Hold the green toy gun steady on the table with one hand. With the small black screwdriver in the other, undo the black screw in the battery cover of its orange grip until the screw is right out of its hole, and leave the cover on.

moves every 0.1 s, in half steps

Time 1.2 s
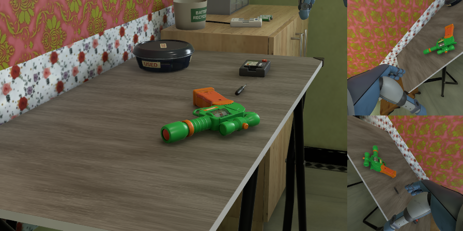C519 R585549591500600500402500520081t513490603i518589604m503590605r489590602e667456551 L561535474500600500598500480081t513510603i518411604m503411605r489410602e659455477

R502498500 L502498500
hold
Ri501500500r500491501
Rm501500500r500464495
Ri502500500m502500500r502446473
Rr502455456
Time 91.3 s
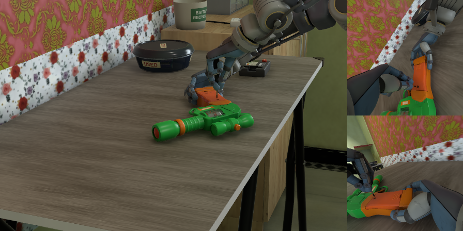C519 R515605586508545411400500491044t513511604i520567605m505567605r491537546e606554603 L522591568490600502584509446000t513459604i521455606m505457606r491463547e614505529

L502498498500562500500
L500498496502576500500
L498498496502586500500m499506497
L498500496500586500500
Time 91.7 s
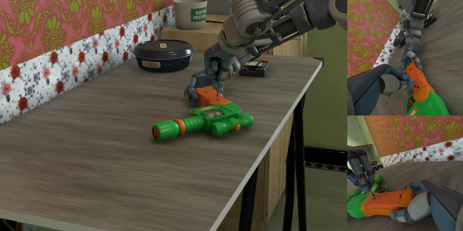C519 R515605586508545411400500491044t513511604i520567605m505567605r491537546e606554603 L522590568492599507540510409000t514459604i521455606m505458605r491463547e599506510

L500502498500576498500t500488495e449554484
L500502498500558498500t500489496i497509497m500505498
L500500498500542500500t500491497i497508497m500504498
L500500498500526500500
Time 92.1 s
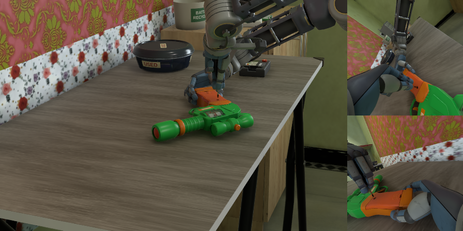C519 R515605586509545411400500491044t513511604i520567605m505567605r491537546e606554602 L521591568496599509501509400000t513461605i521455606m505458605r491463547e590516507

L502500500502514500500
L502500500m500503498
hold
Lt503489497i498506498
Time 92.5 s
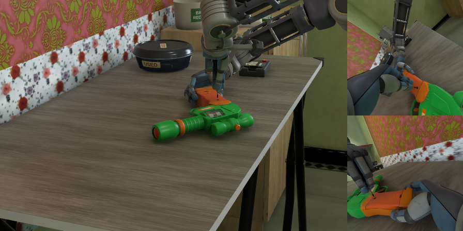C519 R515605586508545411400500491044t513511604i520567605m505567605r491537546e606554602 L521591568496599510497510401000t512461605i520456606m505458605r491463547e589518507

hold
L502500498500500498500
L500502498502500494500
L498506498505500492500
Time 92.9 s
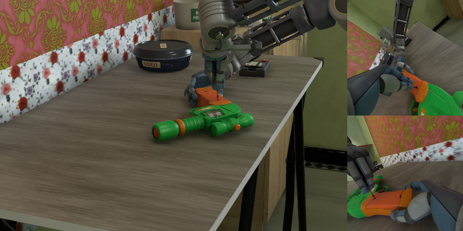C519 R515605586508545411400500491044t513511604i520567605m505567605r491537546e606554603 L521591568499599511498511401000t512461605i520455606m505458605r491463547e588519507

L500506498504500494500
L502504500
L504506500
L502506500
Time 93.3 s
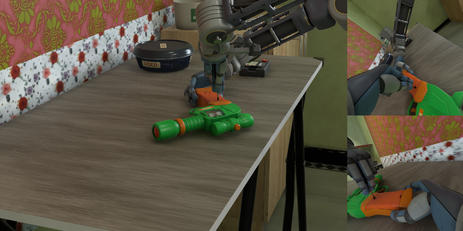C519 R515605586508545411400500491044t513511604i520567605m505567605r491537546e606554603 L521593568501599512498512401000t512461605i520455606m505458605r491463547e587521507

L502506498t504489496i498508497m500504498
Lt504488496
Lt504486495i497509496m499505497
hold
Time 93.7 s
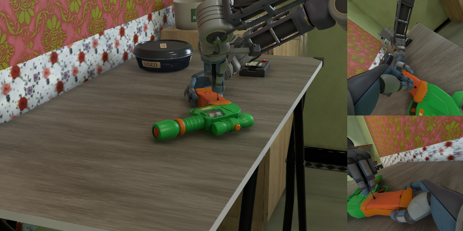C519 R515605586508545411400500491044t513511604i520567605m505567605r491537546e606554603 L521593568501599512498512401000t513461605i521456606m505458605r491463547e587521507

Lt504486495
Lm500504498
Le491508487
hold
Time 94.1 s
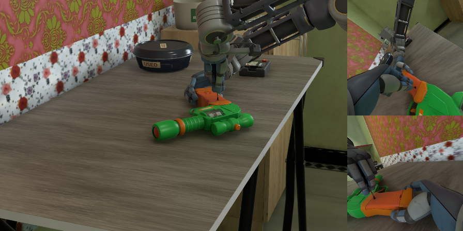C519 R515605586508545411400500491044t513511604i520567605m505567605r491537546e606554602 L521593568501599512498512401000t512461605i520456606m505459605r491463547e586521505

L502510496e491508487
L504516498
L504524496
L506532494498498500500
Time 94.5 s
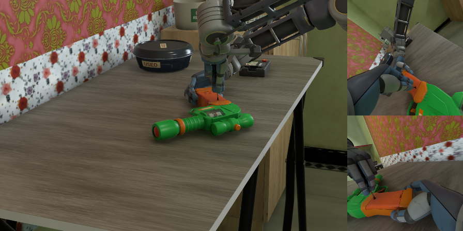C519 R515605586508545411400500491044t513511604i520567605m505567605r491537546e606554602 L521593568500599513498513401000t512461605i520456606m505459605r491463547e586521503

L506538494498482500500t502486495i498508497m500505498
L508542495498462498500
L510542495496452498500
L510542495496448498500
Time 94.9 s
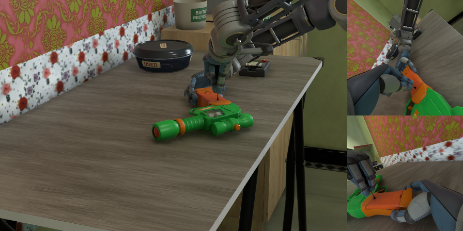C519 R515605586508545411400500491044t513511604i520567605m505567605r491537546e606555602 L522593568496599514525514404000t511461605i520458606m505459605r491463547e590514502

L508542495496446496500
L508542495496446496500
L508542495496446496500
L508542495496448496500
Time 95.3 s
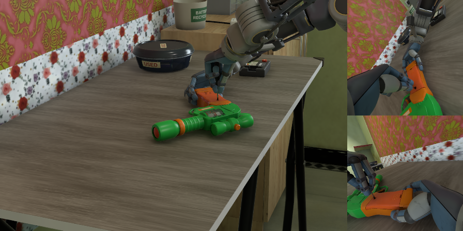C519 R515605586508545411400500491044t513511604i520567605m505567605r491537546e606555602 L522593569491599511561514422000t511461605i520458605m505459605r491463547e596506505

L508542495496448496500
L508544495496446496500
L508544495496448494500
L508546495496452494500
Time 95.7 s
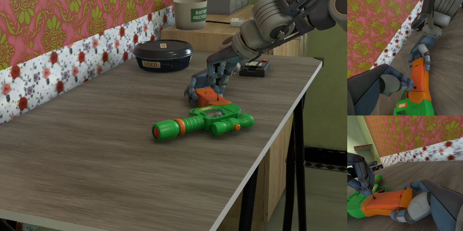C519 R515605586508545411400500491044t513511604i520567605m505567605r491537546e606555602 L522593569489599508583514446000t511461605i520458606m505459605r491463547e606503518

L506546496496456496500
L506546494496456496500e560556616
L508546495496456494500e562574616
L506546496496454494500e564598616
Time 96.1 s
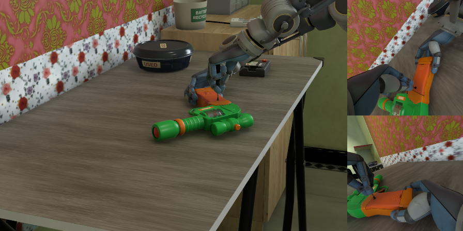C519 R515605586508545411400500491044t513511604i520567605m505567605r491537546e606555602 L522593569487599505597514480000t512461605i520458605m505459605r491463547e621511541

L506544496496448494500e562620610
L508544495496446496500e551632595
L508542495496448496500e531624568
L506542496496466496500e511582535
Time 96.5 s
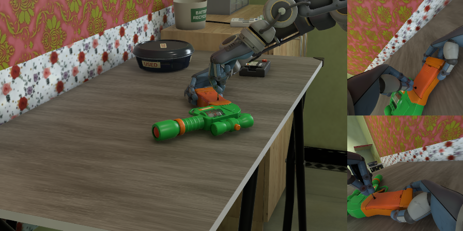C519 R515605586508545411400500491044t513511604i520567605m505567605r491537546e606555602 L522593570486599500598514515000t511461605i520458605m505459605r491463547e633532559

L506542494498486496500
hold
hold
L504528494
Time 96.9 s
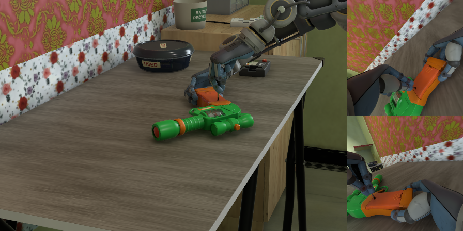C519 R515605586508545411400500491044t513511604i520567605m505567605r491537546e606555602 L522593570486599499597514518000t511461605i520458605m505459605r491463547e634535560

L502516496
L500506496
L500496496
L500492498
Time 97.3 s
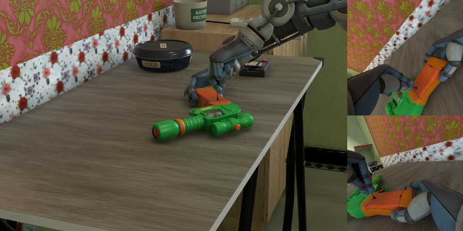C519 R515605586509545411400500491044t513511604i520567605m505567605r491537546e606555602 L522592570488599498598512518000t511461605i520458605m505458606r491463547e633535560

L500488498500502500500
L502488498500522500500t502489497i499504499m500504498
L502494496500544500500
L502498494500554500500m500504497
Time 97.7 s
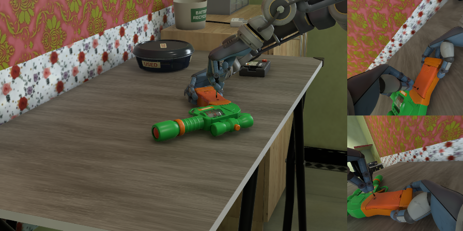C519 R515604586509545411400500491044t513511604i520567605m505567605r491537546e606554602 L522591569488599500599512502000t511460605i521458606m505457606r491463547e631525555

L502498494500554500500i498505498
L502498496500554500500e433416397
Rt500517497 L502498498500556500500e426438393
L502498498500556500500m499507497
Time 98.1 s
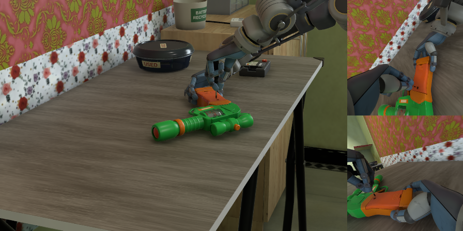C519 R515604586508545411400500491044t513511604i520567605m505567605r491537546e606554603 L522591569490599505590512457000t512460604i521458605m506456606r491463547e617507533

L502496498500556500500t502489496i497506498
L502496498500560500500m499507496
L500498500500574500500t502488496m500507496
L500500498502586500500i498507497
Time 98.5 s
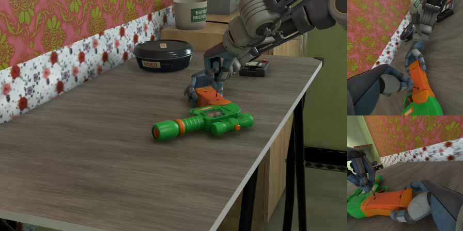C519 R515604586508545411400500491044t513511604i520567605m505567605r491537546e606554603 L522590569493599509557512419000t511460605i520457606m505458605r491463547e602504513

L500500496502586498500
L500500496500578498500
L500502498500562498500t502490497i498505498m499506497
L500502498500546500500i499503499
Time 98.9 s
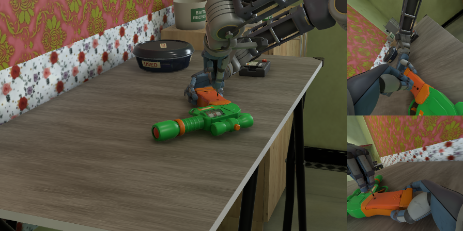C519 R515605586508545411400500491044t513511604i520567605m505567605r491537546e606554603 L521590568499599512509512401000t511460604i520458605m505457606r491463547e591515507

L502502498500530500500t502491497
L502500498500516500500
Li498505498
hold
hold
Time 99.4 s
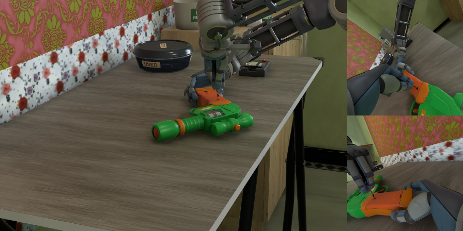C519 R515605586509545411400500491044t513511604i520567605m505567605r491537546e606554602 L521591568500599512498512401000t512460604i520458605m505457606r491463547e588520507

L502504498498500498500i499504499
L500508496496500496500
L500506496
L502504498i498505498
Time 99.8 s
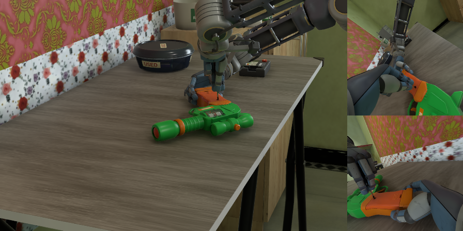C519 R515605586508545411400500491044t513511604i520567605m505567605r491537546e606554603 L521592567502599510498510401000t512460604i521457606m505457606r491463547e587521508

L502504500
L502506498
L502506498
Lt502489496
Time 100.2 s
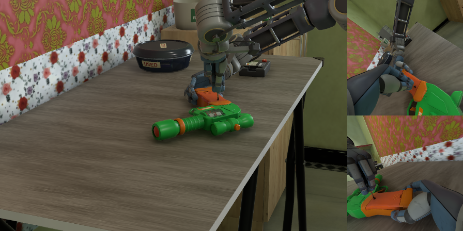C519 R515605586508545411400500491044t512511604i520567605m505567605r491537546e606554603 L521593567502599510498510401000t512460604i521458605m505457606r491463547e587521507

Lt502488496i498505498m500507496
Lt502487495m500508496
Lm500507496
L504512498m499508496
L506518496498500502500
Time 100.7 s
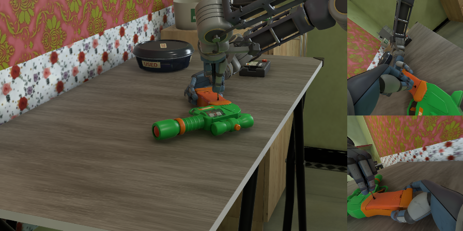C519 R515605586508545411400500491044t512511604i520567605m505567605r491537546e606554603 L521593567501599510498510401000t512459604i521458605m506457606r491463547e587521507

L506526496
L506534496498496500500
L508538495498478498500m499507497
Rt502516498 L510542497498460498500
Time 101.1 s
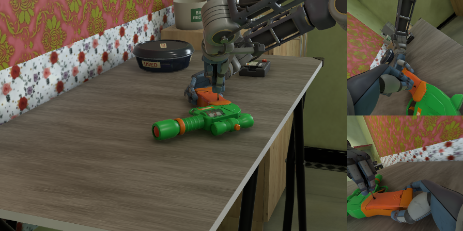C519 R515605586508545411400500491044t512511604i520567605m505567605r491537546e606555602 L521593567499599511505511401000t513459604i521458605m505457606r491463547e588518507

L510542497498450498500
L510542497496448496500i498505498
L510542497496446496500e524482522
Rt502517497 L510542497496446496500
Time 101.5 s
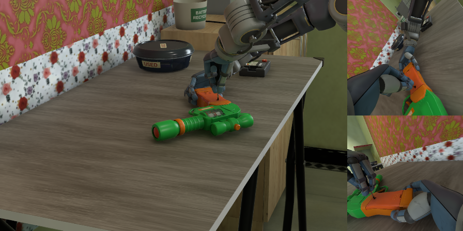C519 R515605586508545411400500491044t513511604i520567605m505567605r491537546e606555602 L522593568495599511546512412000t512460604i520459605m504457606r491463547e596509508

L508542497496448496500
L508542497496448496500
L508542497496446496500
L508544497496446496500
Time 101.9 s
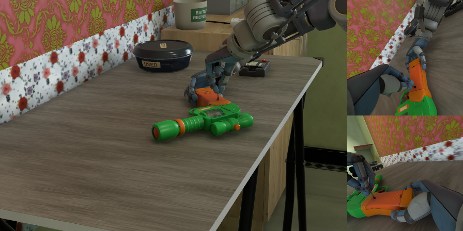C519 R515605586509545411400500491044t513511604i520567605m505568605r491537546e606555602 L522593568492599509576512436000t512460604i520459605m504458606r491463547e603504514

L508544497496446496500
L508546497496446496500
L506546498496446494500e565558626
L506546498496446494500e567580628
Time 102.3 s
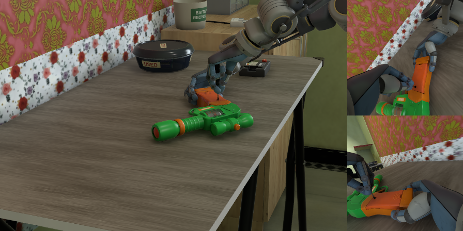C519 R515605586509545411400500491044t513511604i520568605m505568605r491537546e606555602 L522593569490599506595511471000t512460605i520459605m504458606r491463547e617508535

L506546498496446496500e567602622
L506544498496446496500e560620608
L506544498496446496500e546628589
L506542498496450496500e529620564
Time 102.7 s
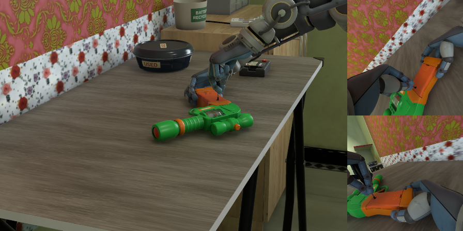C519 R515605586509545411400500491044t513511604i520568605m505568605r491537546e606555602 L523593570488599501599512509000t512460605i520460605m504458606r491463547e631527556

L506542496496468496500
hold
L505542492
hold
L505540492
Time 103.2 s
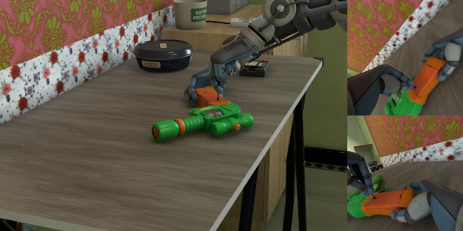C519 R515605586509545411400500491044t513511604i520568605m505568605r491537546e606555602 L523593570488599500598512517000t512460605i520459605m504458606r491463547e633535560

L504528494
L502516494
L498506496
L500498498
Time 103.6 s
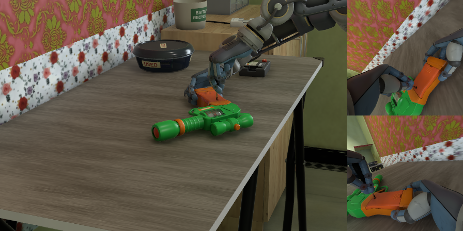C519 R515605586509545411400500490044t513511604i520567605m505568605r491537546e606555602 L522593570490599499598510518000t512459604i520459605m504457606r491463547e632535559

L502492500
L502490498500502500500
L502490496500522500500t501491497i498504499m500505497
L502494496502546498500
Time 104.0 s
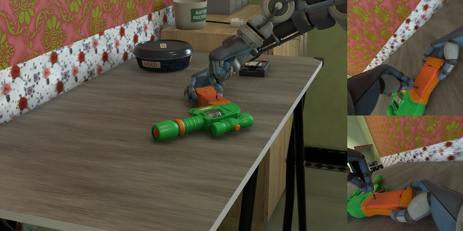C519 R515604586509545411400500490044t513511604i520567605m505568605r491537546e606554602 L522591569490600500599510506000t512459604i521457606m504457606r491463547e632531558

L500496494502556498500
L502498494500560500500t503490497i498506498e444404412
L502500496500560502500
L502498496500560500500t503488496i498507497
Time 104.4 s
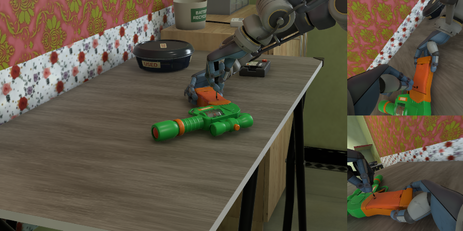C519 R515604586508545411400500491044t513511604i520567605m505568605r491537546e606554603 L522591569491600504593510463000t511460604i520457606m504457606r491463547e620510539

L502496498500562500500t504487495m500506497
L502496498500564500500
L500496498500574500500
L500500498502586500500m500507496e431526439
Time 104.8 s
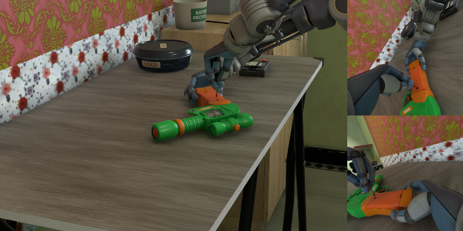C519 R515604586508545411400500491044t513511604i520567605m505568605r491537546e606554603 L522590568494600508562510422000t512458604i520459605m504457606r491463547e605505517

L498502496502588500500t502488496
L498502498500582500500
L500502496500566498500
L502500496500550498500t502491497i498504498m501506497
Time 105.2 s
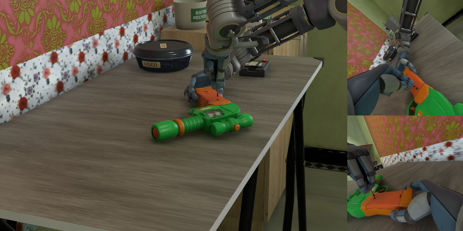C519 R515605586508545411400500491044t513511604i520567605m505568605r491537546e606554603 L521591568500600510511510401000t512459604i521459605m504457606r491463547e592515511

L500500496500534500500t501492497
L500500500500518500500
L502500500500508500500i498504499
hold
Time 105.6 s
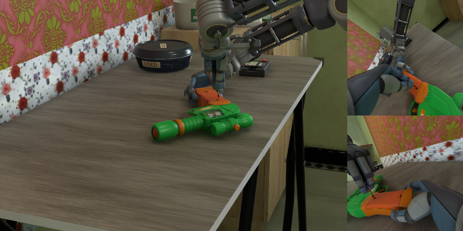C519 R515605586509545411400500491044t513511604i520567605m505568605r491537546e606554602 L521591568501600510497510400000t512459604i520458606m506456606r491463547e589520510

hold
hold
L500502498t503491497
L498506496498500502500
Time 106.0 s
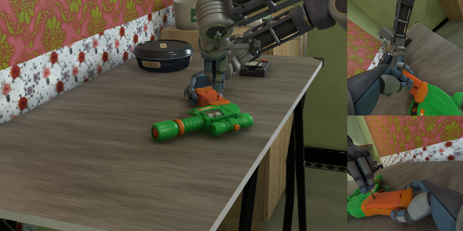C519 R515605586508545411400500491044t513511604i520567605m505568605r491537546e606554603 L521591568501600509498509400000t511459604i520457606m506456606r491463547e589521510

L500506498
L502502500498500502500
Rt500517497i499493500m500491498 L502504498
L502506498
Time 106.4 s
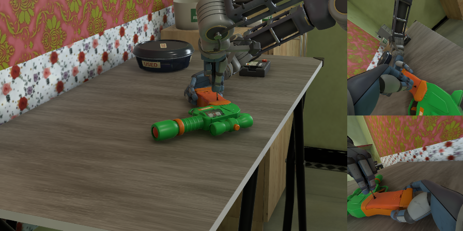C519 R515605586508545411400500491044t513511604i520567605m505568605r491537546e606554603 L521592567499600508497508400000t512459604i520457606m506456606r491463547e589521511

hold
Lt503489496i498506497
Lt504488495i498507497m499507496
hold
Lt502488496m499508496
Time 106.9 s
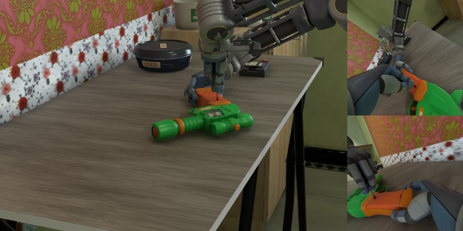C519 R515605586508545411400500491044t513511604i520567605m505567605r491537546e606554603 L521592567499600508497508400000t512459604i520459605m505456606r491463547e589521511

hold
Le493504490
Le491504483
L502508498
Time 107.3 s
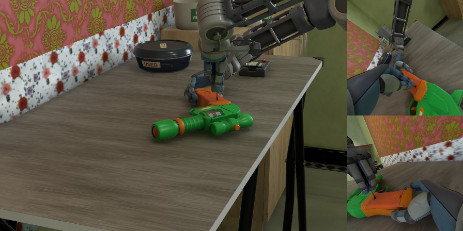C519 R515605586508545411400500491044t513511604i520567605m505567605r491537546e606554602 L521592567499600509497509400000t512459604i520459605m505456606r491463547e588521509

L504514496502500500500i498505498
L506522496
L506530494
Rt501516497 L506536496498486498500
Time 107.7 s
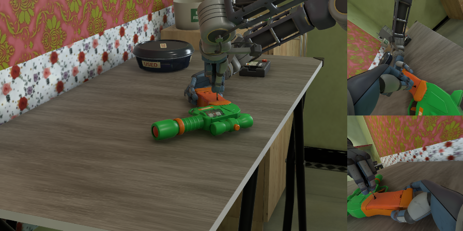C519 R515605586508545411400500491044t512511604i519567605m505568605r491537546e606554603 L521593567498599511499511401000t511459604i520459605m505457606r491463547e588520507

L508538495498464498500
L510540495498452496500
L510540497496448496500
L510540497496446496500
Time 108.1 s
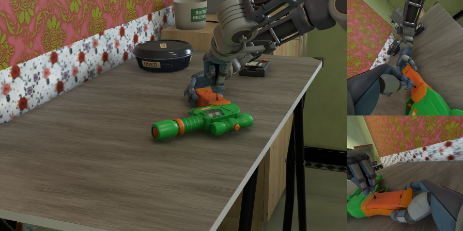C519 R515605586508545411400500491044t512511604i519567605m505567605r491537546e606555602 L521593568495599510533512406000t511459604i520460605m505457606r491463547e593512507

L510540497496446496500
L510540497496448496500
Rt502515498m500492498 L510540497496448496500
L510540497496446496500
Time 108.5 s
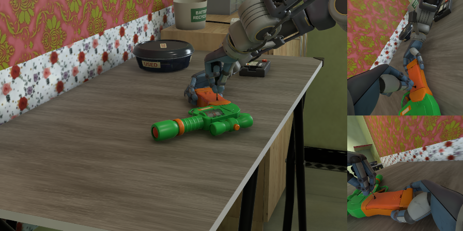C519 R515605586508545411400500491044t513511604i519567605m505567605r491537546e606555602 L522593568492599508567512426000t511459604i520460605m505457606r491463547e600505511

L510542497496446496500
L508542497496448494500
Rt501517497m500491498 L508542497496448494500
L508544497496448496500
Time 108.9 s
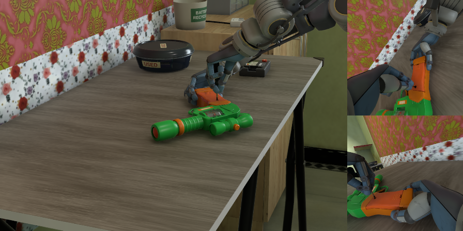C519 R515605586509545411400500491044t513511604i519567605m504568605r491537546e606555602 L522593569490599505590511457000t511459604i520460605m505457606r491463547e612505527

L508544497498448496500
L508544497498446494500
L506542498496446494500
L506542498496446496500
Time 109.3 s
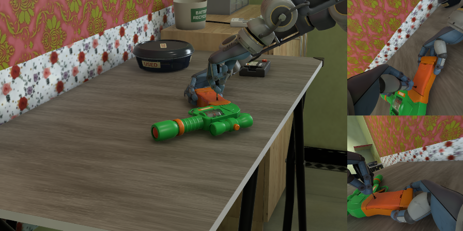C519 R515605586509545411400500491044t513511604i519567605m504568605r491537546e606555602 L522593569489599502599511495000t511460604i520460605m505457606r491463547e628521551

L506540498496446496500
L508540497496458494500e511588539
L506540496498478496500
L506540494
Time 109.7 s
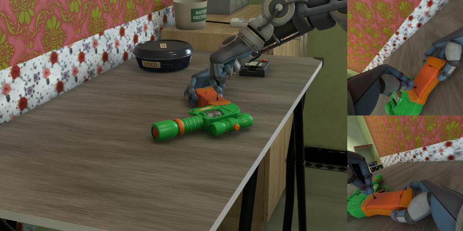C519 R515605586509545411400500491044t513511604i519567605m504568605r491537546e606555602 L522593570488599499598512518000t511460604i520460605m505457606r491463547e633535560

hold
L506540494498498494500
hold
hold
